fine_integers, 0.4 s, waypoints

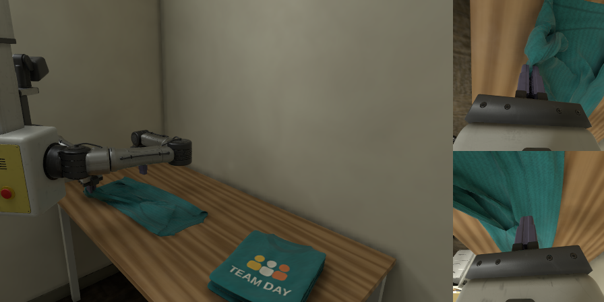R 462 -323 132, 0 0 -100, 82 -57 0, 0. L 359 -101 72, 26 19 -95, 79 -60 10, 4. Base. Camera -953 -799 690, 96 4 -29, 5 -100 3
46199,-32327,13157,-27845,-14520,0,0,35882,-10082,7222,-27194,-13837,-5031,393,0,0,0

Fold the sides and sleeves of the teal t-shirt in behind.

46573,-31610,13153,-27570,-15036,2,4000,35795,-10053,7166,-27230,-13862,-5012,477,0,0,0
